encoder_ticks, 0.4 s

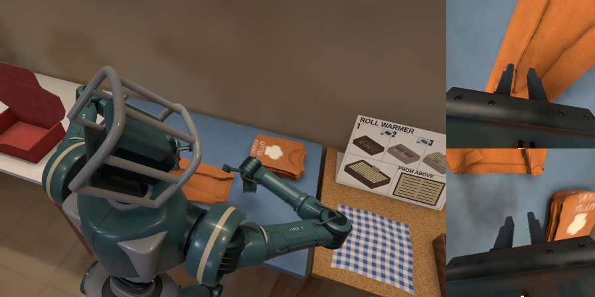R joints 72 49 -87 121 -127 74 -40, 451 -148 885, 40 11 -91, 81 42 41, 26. L joints 94 40 -111 130 -124 81 32, 395 143 894, 40 9 -91, -83 -40 -40, 25. Torso joints 388. Base. Camera -228 -337 1808, 62 28 -73, 45 -89 4
2867,2605,1055,3425,604,2888,1590,26,3113,2498,780,3528,638,2965,2407,25,388,0,0,2048

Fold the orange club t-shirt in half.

2894,2604,1028,3469,638,2923,1463,31,3087,2444,844,3415,722,2955,2476,31,388,0,0,2048
